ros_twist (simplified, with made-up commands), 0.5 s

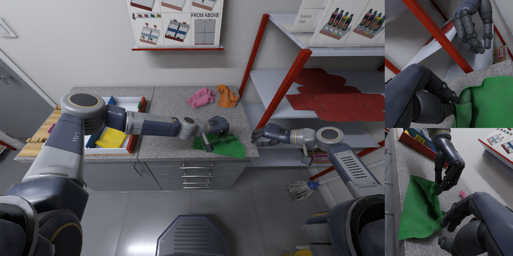R 451 -293 90, 20 31 -93, 49 79 37, 12, tips 15 33 124, 24 60 126, 6 60 126, -10 40 66, -22 39 59. L 500 -151 83, 19 -36 -91, -42 81 -41, 0, tips 14 -42 125, 24 -49 125, 6 -45 125, -10 -43 56, -22 -42 51. Base. Head 0 52. Camera 109 -2 634, 61 0 -79, 0 -100 0

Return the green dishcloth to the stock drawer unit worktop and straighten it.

right_twist: {linear: {x: 0.000, y: 0.000, z: 0.000}, angular: {x: 0.00, y: 0.00, z: 0.00}}
right_gripper: {position: 0.012}
right_thumb: {thumb_x: 0.000, thumb_y: 0.000, thumb_z: 0.000}
right_index: {index_x: 0.000, index_y: 0.000, index_z: 0.000}
right_middle: {middle_x: 0.000, middle_y: 0.000, middle_z: 0.000}
right_ring: {ring_x: 0.000, ring_y: 0.000, ring_z: 0.000}
right_little: {little_x: 0.000, little_y: 0.000, little_z: 0.000}
left_twist: {linear: {x: 0.016, y: 0.006, z: 0.027}, angular: {x: 0.21, y: 0.08, z: -0.44}}
left_gripper: {position: 0.000}
left_thumb: {thumb_x: 0.000, thumb_y: 0.000, thumb_z: 0.000}
left_index: {index_x: 0.000, index_y: 0.000, index_z: 0.000}
left_middle: {middle_x: 0.000, middle_y: 0.000, middle_z: 0.000}
left_ring: {ring_x: 0.000, ring_y: 0.000, ring_z: 0.000}
left_little: {little_x: 0.000, little_y: 0.000, little_z: 0.000}
cmd_vel: {linear: {x: 0.000, y: 0.000}, angular: {z: 0.000}}
head: {pan: 0.00, tilt: 0.00}
